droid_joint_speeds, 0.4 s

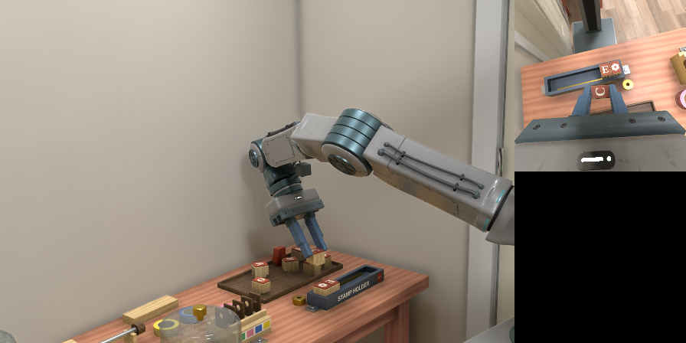R joints -22 66 -47 59 35 107 -17, 598 28 91, -60 2 -80, 4 100 0, 30. Torso joints 478. Camera -575 1154 686, 74 -62 -25, -65 -76 -3

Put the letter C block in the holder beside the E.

[0.03, -0.08, -0.08, 0.31, 0.35, -0.04, 0.41, 0.99, 0.002]
